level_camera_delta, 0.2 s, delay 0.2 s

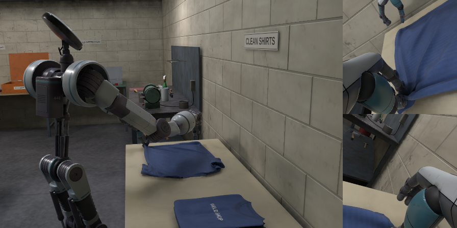R 173 686 2370, 8 96 25, 27 -26 92, 61, tips 21 17 153, 30 98 155, 6 98 154. L -217 741 2353, 7 100 3, -95 8 -31, 0, tips 23 -51 152, 34 -68 155, 5 -63 153. Base. Camera 774, -1 22 98, 100 3 0

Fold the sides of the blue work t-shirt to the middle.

R479458473495499502499t500500500i500500500m500500500 Lt503470486i495523489m501508496 B500500500
